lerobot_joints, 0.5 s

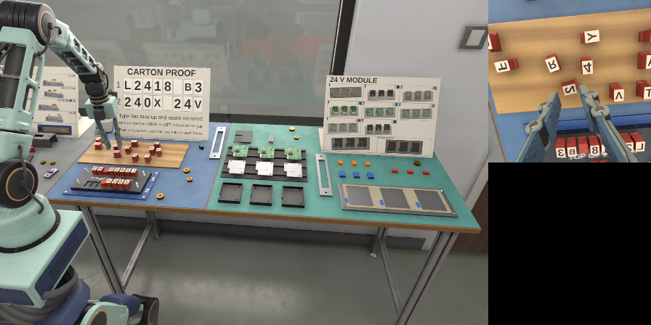R joints 5 38 12 98 -11 45 3, 548 39 66, 1 -1 -100, 17 -98 1, 31. Torso joints 337. Base. Camera -456 -591 746, 80 10 -59, 11 -99 -2
{"j1.pos": 4.5, "j2.pos": 37.9, "j3.pos": 12.1, "j4.pos": 97.7, "j5.pos": -11.0, "j6.pos": 45.0, "j7.pos": 2.9, "grip.pos": 23, "t1.pos": 337.0, "forward.pos": 0.0, "left.pos": 0.0, "turn_left.pos": 0.0}

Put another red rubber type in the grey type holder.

{"j1.pos": 4.1, "j2.pos": 40.7, "j3.pos": 11.4, "j4.pos": 97.8, "j5.pos": -11.6, "j6.pos": 42.0, "j7.pos": 3.2, "grip.pos": 23, "t1.pos": 337.1, "forward.pos": 0.0, "left.pos": -0.2, "turn_left.pos": 0.0}
